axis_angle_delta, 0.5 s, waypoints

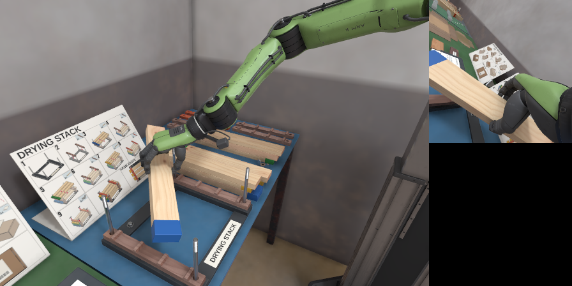R 378 -668 203, 13 -32 -94, 74 -60 30, 52, tips 16 12 124, 24 79 125, 6 79 126, -10 43 55. Base. Camera 774 -243 609, -73 -47 -50, -55 83 3

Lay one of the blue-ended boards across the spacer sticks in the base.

position: 0.8 5.2 1.4; rotation: 0.10 -0.19 -0.98 21.1; gripper: 3.7; thumb: 0.2 2.9 -0.5; index: -0.1 -1.4 -0.2; middle: 0.0 -1.4 -0.4; ring: 0.0 0.0 0.0
base: 0.0 0.0 0.0
